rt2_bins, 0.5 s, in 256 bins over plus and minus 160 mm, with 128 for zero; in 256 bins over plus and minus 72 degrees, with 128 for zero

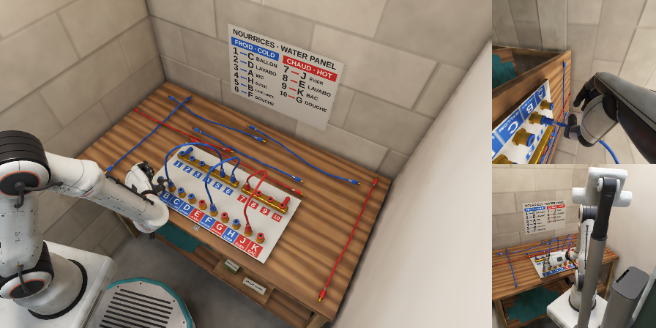R 514 -111 128, 84 -8 -54, 13 99 5, 10, tips 24 44 155, 25 89 157, 9 62 104, -14 57 93, -31 56 84. Base. Camera -62 -603 1124, 58 14 -80, 24 -97 0

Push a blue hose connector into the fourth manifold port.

0 154 161 181 137 153 105 237 128 128 128 128 128 128 128 128 128 128 128 128 128 128 128 128 128 128
